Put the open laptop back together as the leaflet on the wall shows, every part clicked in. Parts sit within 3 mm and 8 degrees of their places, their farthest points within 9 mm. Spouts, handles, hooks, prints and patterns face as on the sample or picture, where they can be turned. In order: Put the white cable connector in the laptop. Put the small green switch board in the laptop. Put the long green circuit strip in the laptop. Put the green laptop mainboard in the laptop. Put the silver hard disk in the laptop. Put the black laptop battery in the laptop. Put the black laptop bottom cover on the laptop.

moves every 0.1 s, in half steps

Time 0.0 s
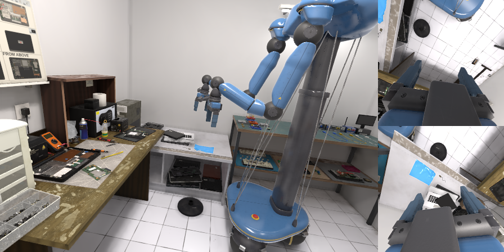C517 R528577608492600501419494442094e609539593 L538576516498600501519501402094e610542487

hold
R504498505501504502500 L500498500501496502500
R509498511500512504500 L501496502503490503500
R517496521500520506500 L503496503507482506500
R524494531501528508500 L503494503508476510500
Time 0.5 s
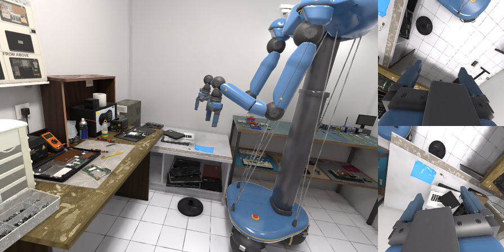C517 R531576611489599503413491451094e612540593 L538575517494600504529505404094e611542486

R528494536502532510500 L503492503509470511500
R528494536500534511500 L503492503509468511500
R528494536500534511500 L503492501510468509500
R529494538500534511500 L503492501509468507500
R531494537498536510500 L503490503509468505500
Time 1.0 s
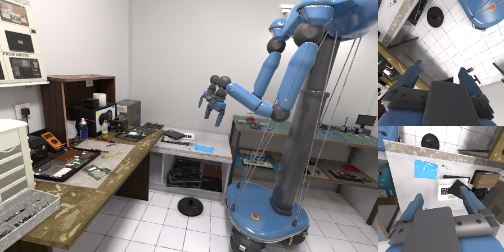C517 R539575621480598508403482482094e622542593 L539573517484598509555517418094e618543484

R531494537498536510500 L505492502510468504500
R531494537498534510500 L505492502510466502500
R532494536498534510500 L505492502509466501500
R532494536497536508500 L505492502508466499500
R534494536496536506500 L505492502509466496500
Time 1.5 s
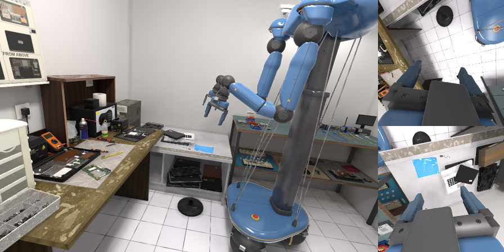C517 R547573631475596512405473516094e629543591 L541571518479597512578523442094e621543482

R534494536496536506500 L505490502509466496500
R534494536496536506500 L506490500509466496500
R536494535495534504500 L507492501509468496500
R538494534494534502500 L507492501509468496500
R538494534494536502500 L505492502509468496500
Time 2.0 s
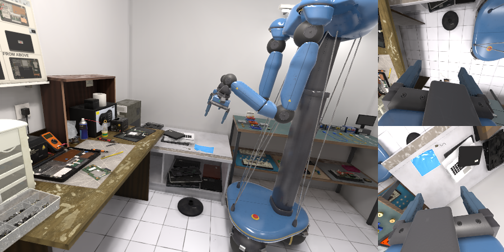C517 R558571641476596516417471548094e634543590 L542568518479597514593524472094e622543482

R538496534494536502500 L505492502509466496500
R540494533494536502500 L507492501509466496500
R542494533496536502500 L507492501510468494500
R542494533497536503500 L507492501512468493500
R541494531495536504500 L505492502512468493500
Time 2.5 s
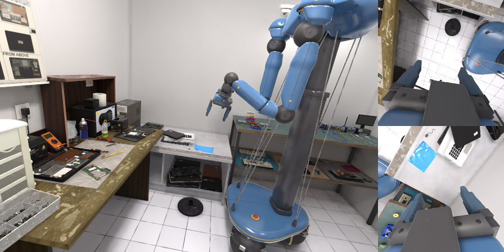C517 R569570650478596519439472574094e636543589 L544566519479596517598520505094e623543482

R541494531495536504500 L508492503514470492500
R543494530496536502500 L506492504514470492500
R542494528496536502500 L506492504515470489500
R542494528495536504500 L506492504517470489500
R544494527495536504500 L505492502518472490500
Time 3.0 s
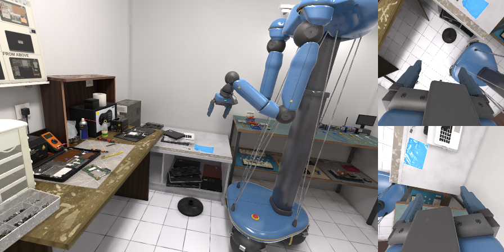C517 R580568658482596521469474592094e637543588 L546564520482595525593508535094e624543481

R546494527497536503500 L506492504516476491500
R546494527497536503500 L505492502512480493500
R546494527497536503500 L503494503508486494500
R548494526497536503500 L503498501506492498500
R548494526499534503500
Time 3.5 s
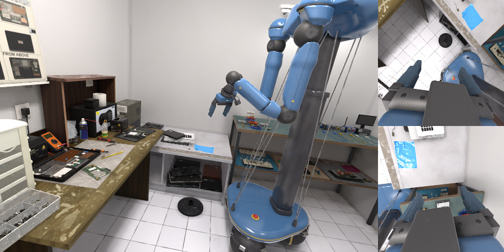C517 R593567665486596524503476597094e637543588 L547563520483593531588500548094e625543481

R548494526499534503500
R549494525500536504500 L500500500500500500500
R549494523500538504500
R549494523499536503500
R550494522499536503500
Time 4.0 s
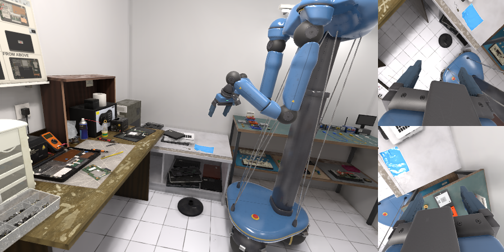C517 R607565672491596527536478590094e637543589 L547563520483593531588500548094e625543481

R550494522502536504500
R550494522502536506500
R550494522502536506500
R550494522505536507500
R550494522505534507500
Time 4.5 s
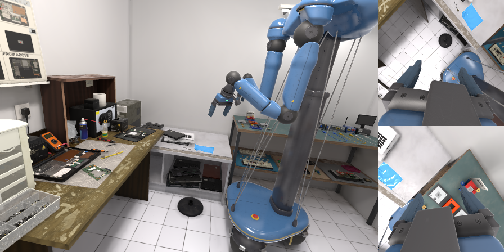C517 R621564678495595532566479572094e637543589 L547563520483593531588500548094e625543481

R549494523503534507500
R546494522504532509500
R537494517505526507500
R526496511504518505500
R516498506503510503500
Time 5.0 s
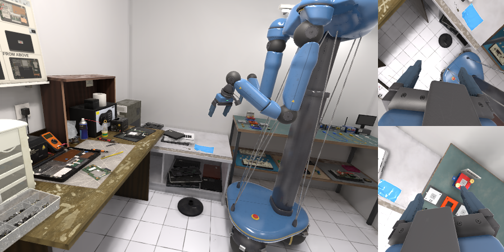C517 R631563683497593536583482553094e637543591 L547563520483593531588500548094e625543481

hold
hold
hold
R500498500 B502501500
B506505502
B511511504
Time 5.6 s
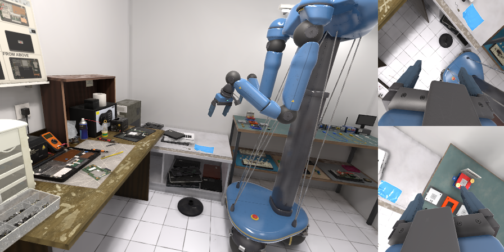C517 R629563682497593536583482553094e636543590 L545562519482593531587501548094e624543480

B517516506
B523521507
B528526508
B532530509
B535532511
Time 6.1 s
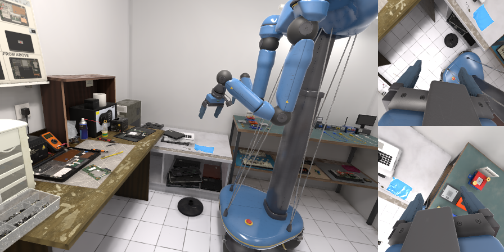C517 R608563669496593536581482556094e620543578 L530563504481593530586500551094e611543468

B538535512
B540537513
B541538513
B541538513
B541538513
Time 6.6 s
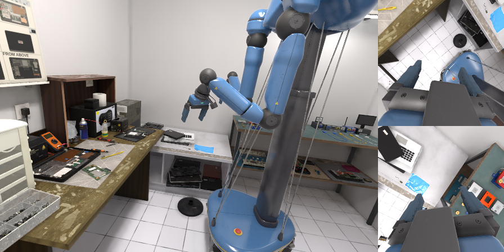C517 R577562648494593536578482560094e594543559 L507563479480593530583500555094e591543448

B541538513
B539536512
B536533511
B532530510
B528527509
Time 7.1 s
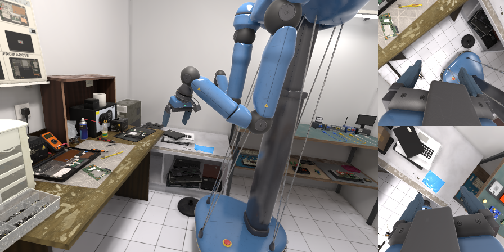C517 R550562628493593536576482563094e571543539 L487563456479593529581500559094e572543428

B524522508
B519517506
B514512504
B508507503
B503503502
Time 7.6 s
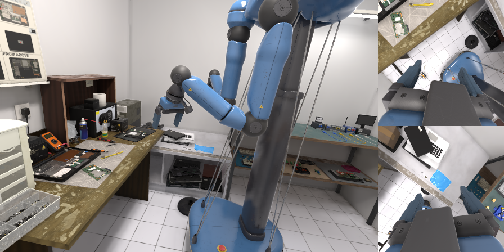C517 R540562620492593535574482564094e560543530 L480563447478593529580500560094e564543419

B503501502
B508502504
B514503507
B519505509
R494500496499502498500 B524506511
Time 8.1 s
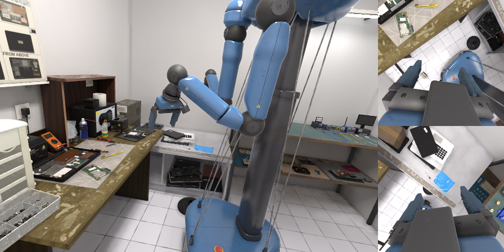C517 R531563617491593535573482566094e554543528 L475563443477593528578501562094e560543417

B528508514
R500500500500500500500 B531508516
B534509518
B537510519
B539511520
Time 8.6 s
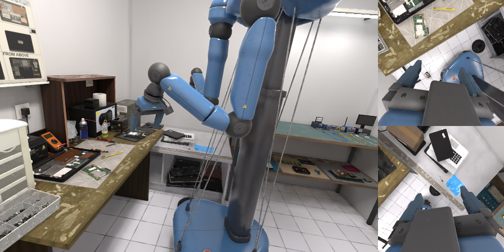C517 R503563608489593534569482570094e533543520 L459563430476593526574501567094e546543410

B541511521
B543511522
B543511522
B542511522
B541511522
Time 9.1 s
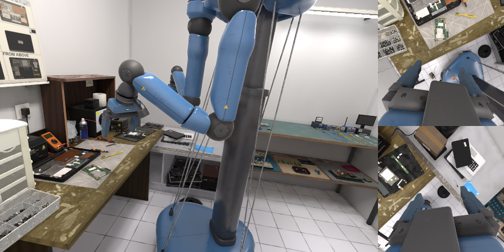C517 R469563593487593533563482576094e507543508 L440563412474593524568500573094e529543400

B541511521
B539510520
B536509518
B533509517
B529508515
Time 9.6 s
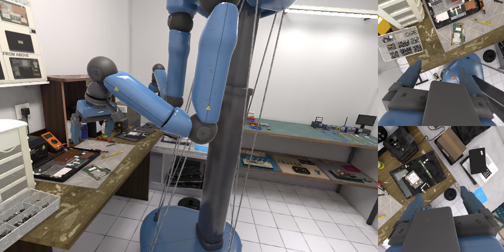C517 R441563578484593532557482580094e484543496 L425563395472593522563500578094e514543389

R503498501 B525506513
B520505511
B516504509
B511503506
B506501503
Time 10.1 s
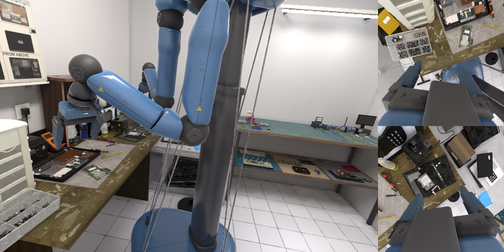C517 R428563570483593532554482582094e473543489 L418563387471593521560500580094e507543384

hold
hold
hold
hold
hold
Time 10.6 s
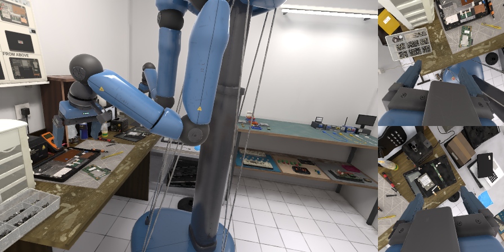C517 R428563570483593531554482582094e472543489 L419563387471593521560500580094e507543384

hold
R500508500e500510500 L500508500e500510500
R500524500e500526500 L500524500e500526500
R500540500e500538500 L500540500e500538500
R500548500e501542497 L500546500e503542501
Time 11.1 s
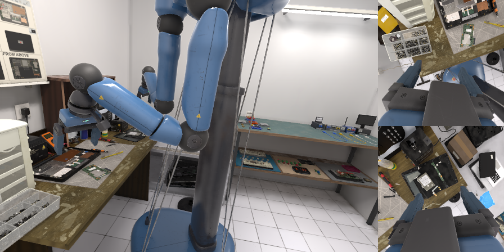C517 R428569570483593531554482582094e472548489 L419569387471593521560500580094e507548384

R500546500e501542497 L500546500e503542501
R500538500e500542500 L500540500e500542500
R500522500e497534503 L500524500e496534500
hold
hold
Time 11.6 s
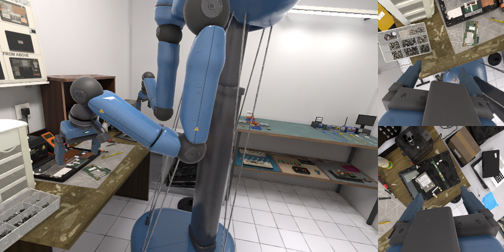C517 R428576570483593532554482582094e472557489 L418576387471593521560500580094e506557384

hold
hold
hold
R506508504 L504506505
R510514509 L508512510
R511516511 L508514510
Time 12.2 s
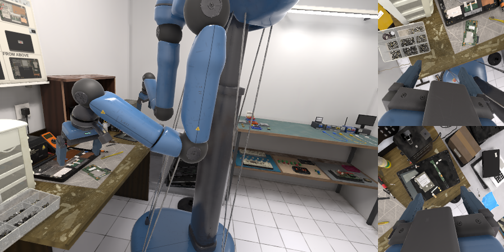C517 R429578571483593531554482582094e472557488 L419578388471593521560500580094e508557384

R510512509 L506510508
R506506504 L504506505
hold
R500500500
hold
hold
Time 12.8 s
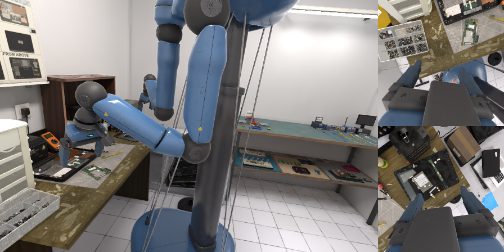C517 R430579572483593531554482582094e473557488 L420579389471593521560500580094e510557384

R488512498497502499460
R473528498495502498460
R458544498493500499460
R446556496490500498460
R439562495490500498465
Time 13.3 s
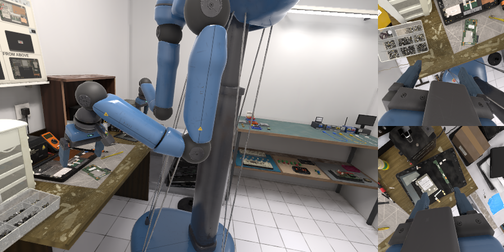C517 R422589572485595526555486582057e471557491 L420579389471593521560500580094e510557384

R437564494488500498500
R437566494488502496500
R437566494488502496500
R441560494490500498500
R448552494490500498500
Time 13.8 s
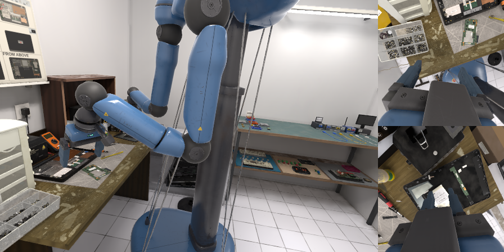C517 R405607570489598516555493583036e463555499 L420579389471593521560500580094e510557384

R459540495493500499500
R475526497496500500500
R488512498
hold
hold
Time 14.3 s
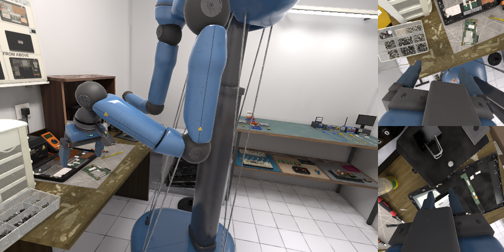C517 R398613569490599512555495583036e458554503 L420579389471593521560500580094e510557384

hold
hold
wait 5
R499508503494496496490
R495518504490492491500
R492526506486488488500
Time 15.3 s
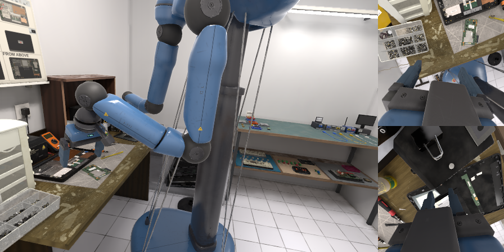C517 R398615570492599508553497585036e456553506 L420579389471593521560500580094e510557384

R491528504486486486500
R493526503489490489500
R498522501495494493500
R500518500
R500514500500500500500
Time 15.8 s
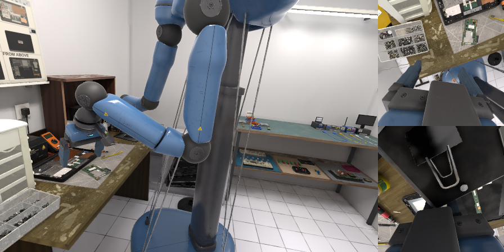C517 R397622570500600500545500589026e450550512 L420579389471593521560500580094e510557384

R500508500
hold
hold
R500506500
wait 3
R500502500
R501498502500500500474
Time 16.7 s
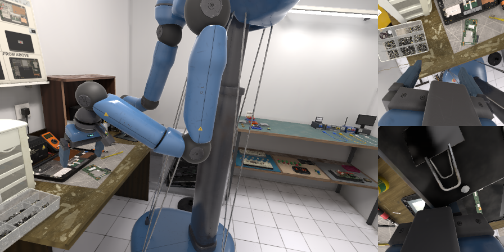C517 R397622570500600500545500589026e450550512 L420579389471593521560500580094e510557384

hold
hold
hold
hold
hold
